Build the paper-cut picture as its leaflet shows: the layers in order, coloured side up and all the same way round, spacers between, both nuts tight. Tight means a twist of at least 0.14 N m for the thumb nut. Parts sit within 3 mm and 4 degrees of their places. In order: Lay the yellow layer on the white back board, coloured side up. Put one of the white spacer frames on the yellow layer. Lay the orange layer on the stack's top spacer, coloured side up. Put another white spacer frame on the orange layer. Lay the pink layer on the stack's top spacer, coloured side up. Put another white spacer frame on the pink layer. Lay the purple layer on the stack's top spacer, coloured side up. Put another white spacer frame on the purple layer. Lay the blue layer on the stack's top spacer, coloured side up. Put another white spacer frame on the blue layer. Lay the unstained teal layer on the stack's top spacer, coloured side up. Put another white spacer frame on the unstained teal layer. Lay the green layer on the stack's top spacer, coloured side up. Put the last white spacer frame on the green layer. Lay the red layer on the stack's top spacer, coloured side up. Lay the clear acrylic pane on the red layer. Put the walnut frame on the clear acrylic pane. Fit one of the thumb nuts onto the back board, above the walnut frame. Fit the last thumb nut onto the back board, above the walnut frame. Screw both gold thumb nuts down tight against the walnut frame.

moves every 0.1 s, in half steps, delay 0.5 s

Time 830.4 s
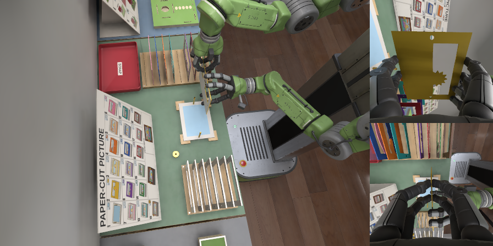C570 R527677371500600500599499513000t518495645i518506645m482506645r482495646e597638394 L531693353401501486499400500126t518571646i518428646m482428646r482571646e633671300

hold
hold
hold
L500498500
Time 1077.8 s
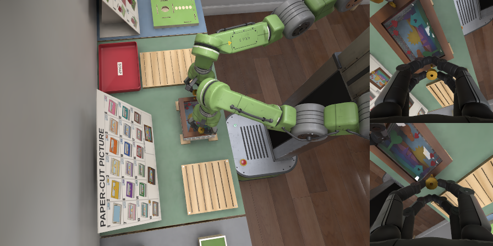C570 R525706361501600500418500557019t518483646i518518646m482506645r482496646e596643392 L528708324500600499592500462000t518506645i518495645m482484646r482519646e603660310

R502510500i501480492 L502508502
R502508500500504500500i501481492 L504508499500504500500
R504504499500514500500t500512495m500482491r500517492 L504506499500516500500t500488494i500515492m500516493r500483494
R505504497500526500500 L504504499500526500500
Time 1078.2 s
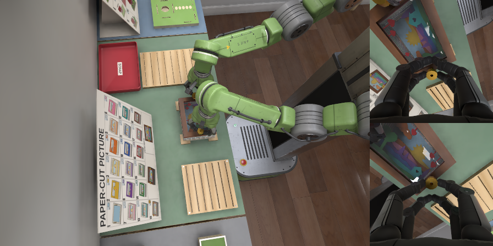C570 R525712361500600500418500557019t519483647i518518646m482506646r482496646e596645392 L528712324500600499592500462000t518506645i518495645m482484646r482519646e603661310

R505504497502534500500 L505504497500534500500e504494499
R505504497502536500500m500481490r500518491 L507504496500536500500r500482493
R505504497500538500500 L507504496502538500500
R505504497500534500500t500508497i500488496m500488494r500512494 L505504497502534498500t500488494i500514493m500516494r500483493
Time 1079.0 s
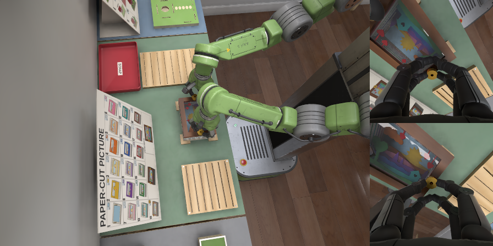C570 R526714361500600500436500577015t519485646i518516646m482506647r482496646e597646392 L530714324500600499579500439000t518507646i518497645m482486645r482518646e605661310

R495502497t500499500i500501499m500502499r500498499 L497502496m500492501r500506501
R491500494t500494500i500507500m500509499r500489500 L494500491m500497501r500502501
R488500492t500489500i500512501m500515500r500482501 L491500487
R488500492t500495500i500505501m500510500r500488501 L489500488i500501500m500501500r500499500
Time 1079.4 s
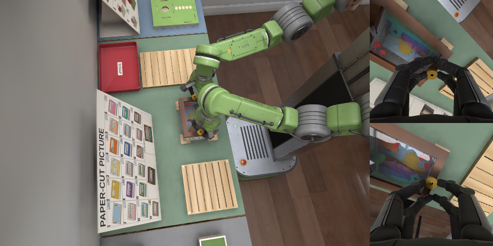C570 R526714360499600500447500585021t518482646i518519646m482509647r482495646e597647392 L530714323500600499569500428006t518513645i518491644m482483645r482520646e606661309

R491500494i500502500m500507500r500492500 L492498489t500496499i500508498m500507498r500493498
R495500495t500504500i500498500r500497500 L496498493t500500501i500501500m500501500r500499500
Ri500497500 Lt500495499i500507498m500508498r500492498
R502498500500502500500i500496500 Lt500500501i500498501m500499501r500501501
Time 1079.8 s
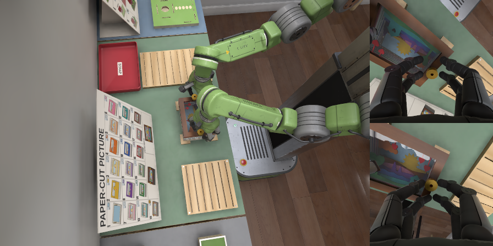C570 R525714359500600500447500585029t518478646i518523646m482514646r482489646e595647391 L529715322500600500569500428033t518525646i518475647m482474647r482526647e604661309

R502498502t500501500i500499500m500499500r500501500 L502500502t500499501i500500501m500500501r500500501
Rt500505500i500496500m500495500r500505500 Lt500496501i500502501m500503501r500497501
Ri500496500 Li500504500
Rt500505500m500495500r500505500 Lt500494500i500505500m500506500r500495500
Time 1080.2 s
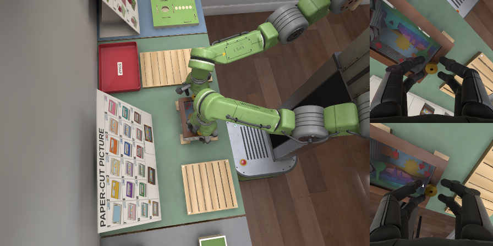C570 R523715358500600500447500585035t518476646i518526646m482523646r482478646e593646390 L527715320500600500569500428028t518523646i518479646m482478646r482522646e603660309

Rt500505500i500496500m500495500r500505500 Lt500494500i500505500m500505500r500495500
Rt500505500i500496500m500495500r500505500 Lt500494500i500505500m500505500r500495500
Rt500505500i500496500m500495500r500505500 Lt500494500i500505500m500506500r500495500
Rt500505500i500496500m500495500r500505500 Lt500494500i500505500m500505500r500495500
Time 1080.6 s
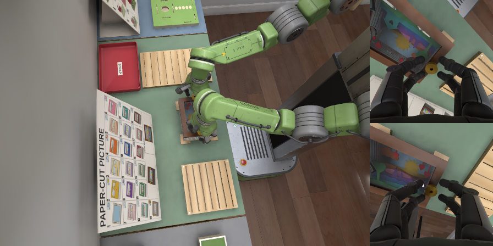C570 R523715358500600500448500585028t518479646i518523646m482521646r482480647e593646390 L527715320500600500569500428023t518519647i518481647m482480647r482520647e603660309

Rt500505500i500496500m500495500r500505500 Lt500494500i500505500m500506500r500495500
Rt500505500i500496500m500495500r500505500 Lt500497500i500505500m500506500r500495500
Rt500505500i500496500m500495500r500505500 Lt500500499i500505500m500506500r500495500
Rt500499500i500496500m500495500r500505500 Lt500497498i500502499m500502499r500498499
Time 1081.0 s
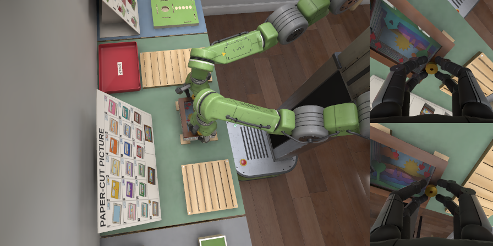C570 R523715358500600500448500585017t518486646i518518646m482515647r482486647e593646390 L527715320500600500569500428010t518512647i518486646m482486647r482514647e603660309

Ri500496501m500495500 Lt500491496i500509496m500509495r500491496
Ri500496501 Lt500487495i500514493m500514492r500486493
Ri500495500 Lm500514493
Rt500501500
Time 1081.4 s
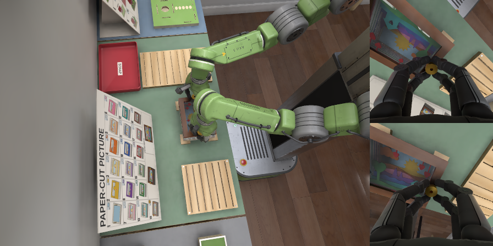C570 R523715358500600500448500585007t519491647i518514646m482509647r482492647e593646390 L527715320500600500569500428000t519508648i518491647m482493647r482509647e603660309

Rt500506498i500493497m500491496r500510496
Rt500510495i500487493m500485492r500516492
Rt500508496i500489494m500487493r500514493
R502498500500502500500t500508497i500488494m500485493r500516492 L502498500500504500500
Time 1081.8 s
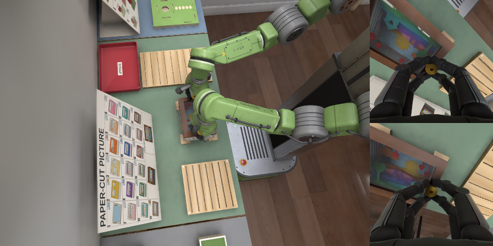C570 R523715358500600500448500585004t519489647i518509647m482506648r482493648e593646390 L527715320500600500569500428000t519504646i518493646m482495646r482506646e603660309

R502498500500536500500m500484492 L502498500500538500500
R502498500500580500500r500516492 L502498500500580500500
R502498500500606502500t500508496i500486493m500482491r500518491 L502498500500604500500t499490495i500514493m500514493r500487493
R502498500502612502500t500510495i500484492m500481490r500520490 L502498500500612500500t499489495i500516492m500516492r500485492
R502498500502612500500t499510495i500486493m500481490r500519490 L502498500500614500500t499488494i500518491m500517491r500483491
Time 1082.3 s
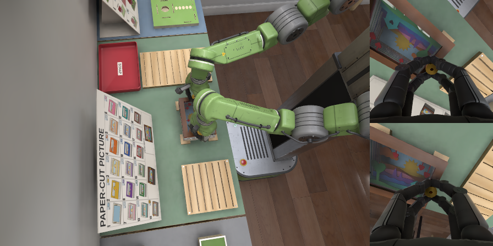C570 R523715358500600501448500585000t519494645i518506646m482505647r482494647e593646390 L527715320500600500569500427000t519504646i518493646m482495646r482506646e603660309

R500498500500612500500 L500498500500612500500t500487493i500519490m500518490r500482491
R500498500500612502500r500519489 L500498500500612500500
R500498500502612502500m500480489 L500498500500612500500
R502498500502612500500 L500498500500612500500
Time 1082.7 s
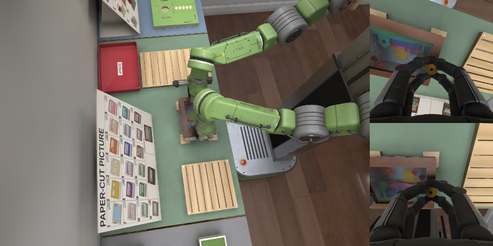C570 R523715358500600501505499600000t519495645i518502644m482504646r482496646e593649390 L527715320500600500517500401000t519504646i518493646m482495646r482506646e603659309

R502500502500612500500t500512494 L502498500500612500500
R502498502500612500500 L502498500500612500500
R502498502502612500500m500478489r500520490 L502498500500612500500m500516492
R500498502502612500500m500479489r500519490 L502498500500612500500
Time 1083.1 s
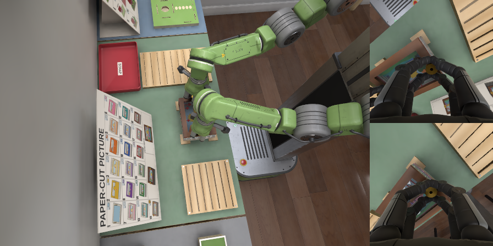C570 R523715358501600501577499564000t518494646i518502644m482504647r482497646e592651390 L527715320500600500438500422000t519503646i518493646m482495646r482506646e603658309

R500500502502612502500i500485492e498504500 L502498500500612500500
R502500502500612500500m500477488 L502500500500612500500t499489494
R502500502500612500500r500519489 L502500500500612500500
R502500502502612500500r500520489 L502500500500612500500
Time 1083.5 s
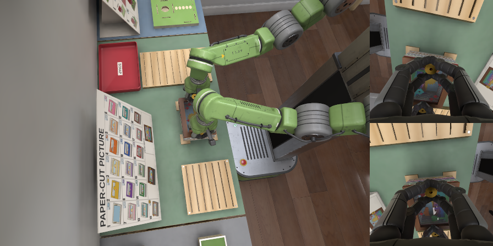C570 R523715358502600501599498487000t519493646i518502644m482505647r482497646e592654390 L527715320500600500400500493000t519502645i518493646m482497644r482505645e603656309

R502500502502612500500m500476487 L502500500500612500500r500482490
R502500502500612500500m500478487r500518490 L502498500500612500500
R502500500500612500500 L502498500500612500500
R502500500502612500500t500509495i500491495m500483490r500511493 L502500500502612500500t500494496i500513493m500510494r500487493
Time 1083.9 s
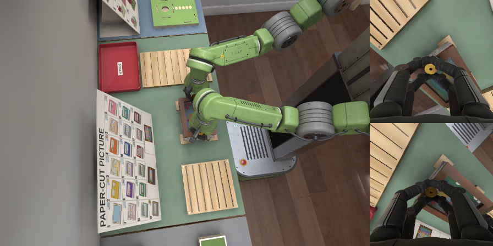C570 R522715358502600500557499418000t519493646i518503645m482506648r482497646e592655390 L527715320500600499427501569000t519502645i518492646m482498645r482506646e603653309

R502500502502606500500t500500498i500503500m500496495r500498498 L502500500500606500500t500504500i500502498m500497500r500498498
R502500502500538500500t500492500i500513502m500507498r500487501 L502498500500538500500t500512501i500492500m500487502r500507500
R502500500498450500500t500491501i500515503m500509499r500485502 L502500500500450500500t500513501i500490501m500486502r500508500
R502498500498400500500t500491502i500516504 L500498500500400500500
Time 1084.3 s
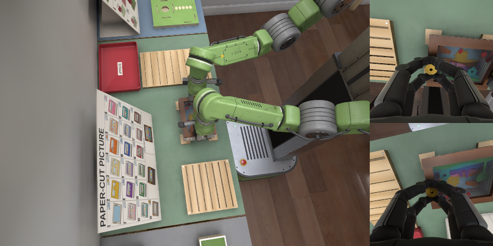C570 R523715358502600499477500403000t519494646i518501644m482506648r482499645e592657390 L527715320500600499502501600000t518501645i518494646m482498645r482506646e604651309

R502498502500388500500t500496501i500509502 L500498502500388500500t500504501m500493501
R500498502500388500500t500499500i500503501r500498501 L502498502500388500500m500497501
R500498500498388500500i500499500 L502500500500388500500
R502498500498388500500 L502500500498388500500
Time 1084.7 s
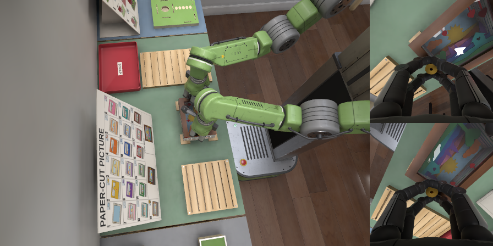C570 R523715358501600499432500426000t519492645i518503643m482508646r482496644e592658390 L527715320500600499551501586000t519506645i518492645m482495644r482509646e604650309

R504498499500388500500 L502498502498388500500
R502498500500388500500 L502498502498388502500m500501500
R502500500500388500500 L502498500500388502500
R502500500498388500500 L502498500500388502500
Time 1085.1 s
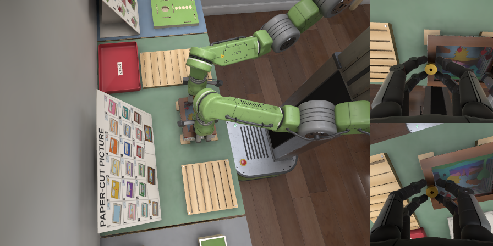C570 R522715358502600500514500401018t519484647i518517647m482516647r482484646e592656390 L527715320500600500466500594016t519516647i518484646m482484646r482515646e603653309

R502498500498388500500 L502498500500388500500
R502498502498388500500 L502500502500388500500
R502498502500388500500 L502500500500388500500
R502500502500390500500 L502498500500390500500
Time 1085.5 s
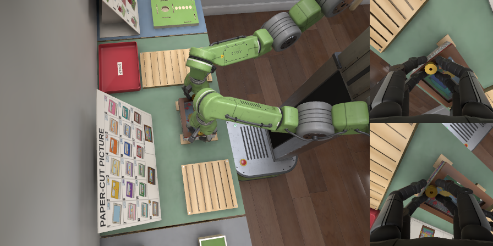C570 R522715358502600501582499443016t519484646i518516647m482516647r482484647e592654390 L527715320500600499408500538016t519516647i518484646m482484647r482515646e604655309

R502498500498388500500 L502498500500388500500
R502498500498388500500 L502500502500388500500
R502498500498388500500 L502500500500388500500
R502498500500388500500 L502498500498388500500
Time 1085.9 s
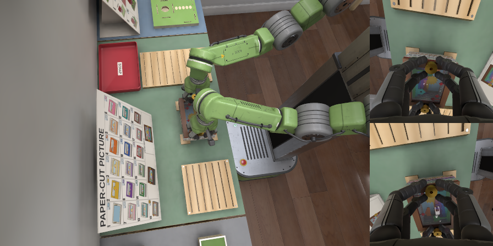C570 R523715358501600501597498523016t519484646i518516647m482516647r482484647e592653390 L527715320500600499410500457016t519516647i518484646m482484647r482515646e603657309

R502498502500388500500t500501500i500498500m500498500r500502500 L500498500498388500500t500498500i500501500m500502500r500499500
R502500502498388500500t500504500i500495500m500495500r500505500 L500498502500388502500t500495500i500504500m500505500r500496500
R502500502498388500500i500495500r500505500 L502500502500388502500t500495500m500505500
R502498500498390500500t500504500i500495500m500495500r500506500 L502498500500388500500t500495500i500504500m500505500r500496500
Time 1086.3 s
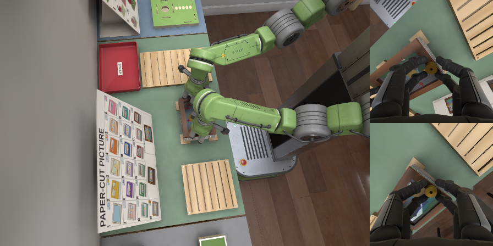C570 R523715358501600501549499587016t519484646i518516647m482516647r482484647e592651390 L527715320500600500470500405016t519516647i518484646m482484647r482515646e603659309

R502498500498392500500t500504500i500495500m500495500r500506500 L502498500500392500500t500495500i500504500m500505500r500496500
R502500500500424500500t500504500i500495500m500495500r500506500 L502500500500426500500t500495500i500504500m500505500r500496500
R502498500500468500500t500504500i500499500m500495500r500505500 L502498500500470502500t500500499i500505500m500506500r500496500
Rt500504501m500495500e496480499 Lt500501500i500505500r500495500e502504500
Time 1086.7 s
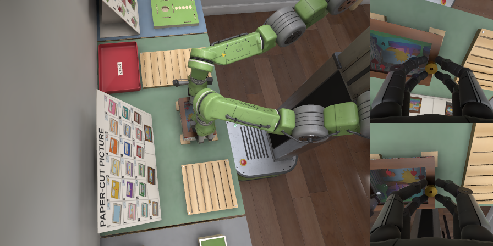C570 R523715358500600501478499598013t519485646i518514647m482515647r482486647e593649390 L527715320500600499541499409013t519514647i518485646m482486647r482514646e603660309

Rt500501500i500497499m500498499r500503499 L502498500500500500500t500502500i500505500r500495500
Rt500504498i500490497m500492496r500509496 Lt500496499i500504498m500506497r500495498
R502500502500504500500t500507497i500487496m500488495r500512495 L502500502500504500500t500492497i500507496m500510495r500492495
R502500502500538500500 L502500502500538500500
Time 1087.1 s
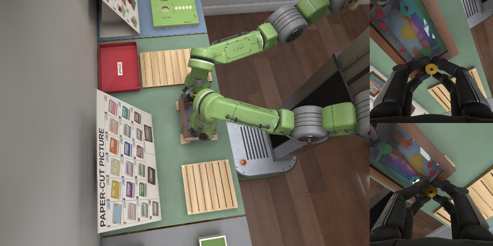C570 R523715358500600500419500559002t519491646i518509647m482509647r482492647e593647390 L527715320500600500591499459002t519508647i518490646m482492647r482510646e603661309

R502498502500582500500r500511495 L502498500500580500500t500493497i500509496m500511495r500490495
R502498502502606502500t500507497i500489495m500488495r500512495 L502498500500604500500t500493497i500511495m500512494r500488495
R502500502502612502500t500509495i500487493m500486493r500514493 L502498500500612500500t500491496i500513494m500514493r500486494
R502500500500612500500t500510495i500486493m500484492r500516492 L502498500500614500500t500490496i500515493m500516492r500484493
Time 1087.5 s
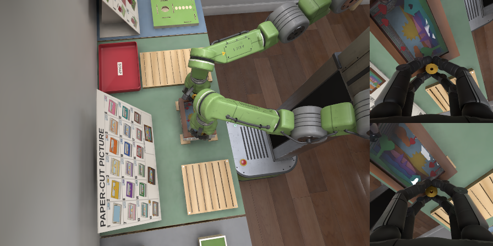C570 R523715358500600500418500557000t519493646i518506647m482507647r482494647e593645390 L527715320500600500592500461000t519507646i518494647m482495647r482507647e603661309

R502498500500612500500t500512494i500484491m500482491r500518490 L502498500500612500500t500489495i500517492m500517491r500482492
R502498500502612500500t500513494i500482491m500481490r500520490 L502498500500612500500t499488494i500519490m500519489r500481490
R502498500502612500500t499514493i500481489m500479489r500522488 L502498500500612500500m500520489r500480490
R502498500500612502500 L500498500500612500500
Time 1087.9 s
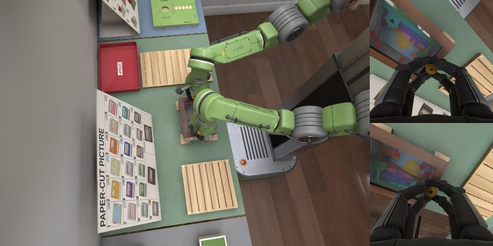C570 R523715358500600501464499593000t519493647i518505647m482506647r482495647e593647390 L527715320500600500555500416000t519505646i518493646m482496646r482507646e603661309

R500498502500612502500r500521489 L500498500500612500500
R500498502502612500500t500514493 L502498500500612500500
R500498500502612500500 L500498500500612500500
R500498500500612500500 L500498502500612500500
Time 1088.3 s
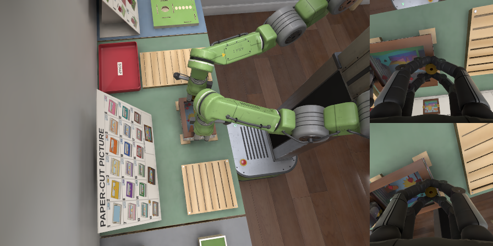C570 R523715358501600501545499589000t519493647i518504646m482506647r482495647e592650390 L527715320500600500475500403000t519504646i518493646m482496646r482507646e603659309

R502498502500612500500 L502498502500612500500
R502498502502612500500 L502498500500614500500
R502498502502612500500 L502498500500612500500
R502498502502612502500 L502498500500612500500
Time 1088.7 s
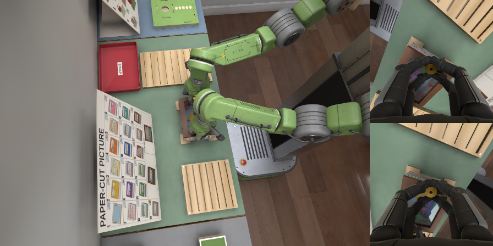C570 R523715358501600501596498527000t519493647i518504646m482506647r482496647e592652390 L527715320500600500412500453000t518504646i518493646m482496646r482507646e603658309

R502498502500612500500 L502498500500612500500
R502498502500612500500 L502498500500612500500
R502498502502612500500 L502498500500612500500
R502498502502612500500 L502498500500612500500
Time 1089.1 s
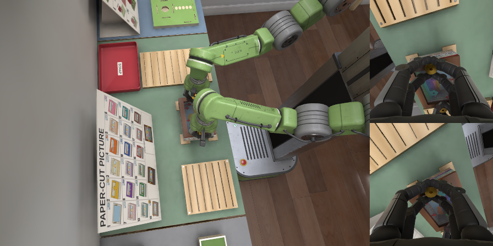C570 R523715358502600501590498457000t519493647i518504646m482506647r482496647e592654390 L527715320500600500403501524000t518504646i518493646m482496646r482507646e603657309

R502498502500612500500 L502498500500612500500
R502498502500612500500t500510495i500486492m500484491r500515491 L502498500500612500500t500492495i500514492m500514492r500485492
R502498502500606500500t500500498i500499497m500496496r500502496 L500498500500606500500t500502498i500503497m500501497r500497497
R502498502500538500500t500492500i500510500m500507499r500491499 L500498500502536500500t500510501i500493500m500490500r500507500
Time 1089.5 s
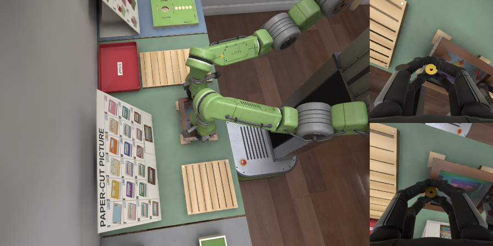C570 R523715358502600500528499404000t519493646i518504646m482506647r482496647e592656390 L527715320500600499452501588000t518504646i518493646m482496646r482507646e603655309

R502498502500450500500t500491500i500511501m500509500r500488500 L502496500500450500500t500511502i500490502m500488501r500509501
R502498502500400500500i500511502 L502496502500400500500i500491502
R502500500500388500500 L502500502500388500500i500495501m500494501
R502500500498388500500i500502500 L500500500500388502500t500501500
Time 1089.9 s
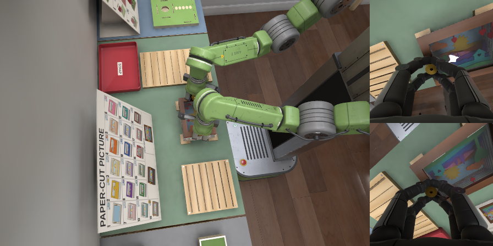C570 R522715358501600499440500420000t519493646i518504646m482507647r482496647e592659390 L527715320500600499542501591000t518505646i518494646m482496646r482507646e604652309

R502498500498388500500 L502500500498390502500m500499500
R502498500500388500500 L504498501500388500500
R504500499500388500500 L502498502500388500500
R502498502498388500500 L502498500500388500500
